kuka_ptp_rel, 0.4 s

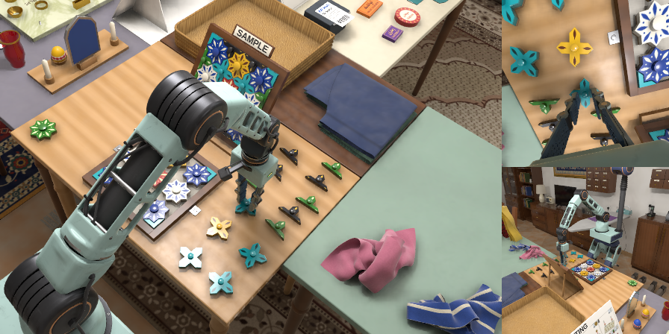R joints 6 45 8 97 -9 38 7, 550 4 38, 0 0 -100, -1 100 0, 28. Torso joints 347. Base. Camera -65 -393 1142, 50 33 -80, 65 -76 9

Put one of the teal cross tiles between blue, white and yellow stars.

PTP_REL {A1 -0.07, A2 0.12, A3 -0.02, A4 -0.08, A5 0.01, A6 0.07, A7 0.06}
GRIP(7.9)
